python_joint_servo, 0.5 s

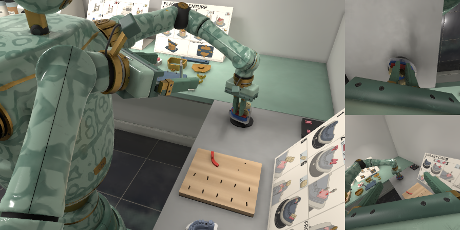R joints 84 38 -44 141 -132 74 24, 370 -2 1287, 43 85 -29, 88 -47 -7, 110. L joints 106 67 -119 90 118 -81 -66, 474 443 928, 1 -1 -100, -94 35 -2, 15. Torso joints 345. Base. Camera 548 -469 1533, -29 76 -58, 94 35 0
right.servo_j([1.462, 0.663, -0.773, 2.453, -2.310, 1.293, 0.411])
right.gripper.move(0.110)
left.servo_j([1.854, 1.163, -2.085, 1.570, 2.054, -1.415, -1.150])
left.gripper.move(0.015)
torso.move(0.345)
base.move(0.000, 0.000, 0.000)

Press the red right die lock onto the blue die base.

right.servo_j([1.458, 0.663, -0.775, 2.452, -2.312, 1.291, 0.410])
left.servo_j([1.858, 1.155, -2.104, 1.564, 2.053, -1.395, -1.158])
left.gripper.move(0.000)
torso.move(0.346)
